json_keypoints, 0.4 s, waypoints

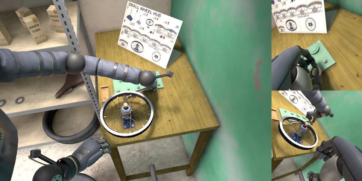R 343 32 193, 18 18 -97, 69 68 26, 40, tips 15 20 124, 21 75 125, 4 74 126, -12 75 122, -27 77 109. L 646 408 48, 19 0 -98, -11 -99 -2, 10, tips 17 -29 107, 18 -63 108, 6 -45 62, -10 -43 56, -22 -42 51. Base. Camera 475 -289 897, 6 63 -77, 98 -17 -6
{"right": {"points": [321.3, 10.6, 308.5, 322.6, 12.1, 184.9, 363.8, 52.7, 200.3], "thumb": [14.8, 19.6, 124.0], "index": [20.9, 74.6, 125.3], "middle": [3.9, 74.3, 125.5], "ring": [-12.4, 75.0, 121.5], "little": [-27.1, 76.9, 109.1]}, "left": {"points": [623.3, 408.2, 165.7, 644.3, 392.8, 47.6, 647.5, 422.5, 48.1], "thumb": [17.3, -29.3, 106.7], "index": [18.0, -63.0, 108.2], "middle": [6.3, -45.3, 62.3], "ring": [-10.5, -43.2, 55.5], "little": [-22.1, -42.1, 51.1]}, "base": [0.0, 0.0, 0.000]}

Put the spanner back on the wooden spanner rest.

{"right": {"points": [321.1, 10.4, 308.6, 322.2, 11.8, 184.9, 363.8, 52.7, 200.4], "thumb": [14.9, 18.7, 124.3], "index": [20.9, 74.8, 125.2], "middle": [4.0, 74.0, 125.2], "ring": [-12.3, 74.4, 121.5], "little": [-27.1, 77.1, 109.0]}, "left": {"points": [575.9, 465.6, 173.7, 591.5, 463.1, 54.3, 584.4, 481.8, 54.7], "thumb": [18.2, -40.3, 100.7], "index": [19.9, -51.6, 102.7], "middle": [6.3, -44.9, 62.6], "ring": [-10.2, -43.0, 55.6], "little": [-21.6, -41.8, 51.4]}}
